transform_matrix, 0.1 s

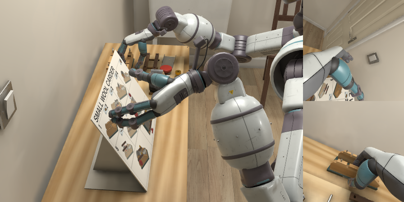R 846 65 55, 8 24 -97, 91 38 17, 35, tips 22 28 153, 30 83 154, 6 83 153. L 471 671 352, 98 13 -16, 18 -92 36, 119, tips 21 13 152, 30 -130 154, 6 -130 154. Base. Camera -31 1420 923, 41 -73 -55, -87 -50 0
right matrix: -0.406 0.911 0.076 0.846 0.894 0.379 0.240 0.065 0.190 0.165 -0.968 0.055; gripper: 0.035; thumb: 0.022 0.028 0.153; index: 0.030 0.083 0.154; middle: 0.006 0.083 0.153
left matrix: 0.094 0.181 0.979 0.471 0.378 -0.916 0.133 0.671 0.921 0.357 -0.155 0.352; gripper: 0.119; thumb: 0.021 0.013 0.152; index: 0.030 -0.130 0.154; middle: 0.006 -0.130 0.154
base: 0.000 0.000 0.000

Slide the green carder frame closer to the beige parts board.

right matrix: -0.405 0.912 0.071 0.842 0.895 0.379 0.237 0.063 0.189 0.160 -0.969 0.054; gripper: 0.020; thumb: 0.022 0.027 0.153; index: 0.030 0.072 0.151; middle: 0.006 0.073 0.149
left matrix: 0.093 0.181 0.979 0.470 0.377 -0.916 0.134 0.671 0.922 0.357 -0.153 0.353
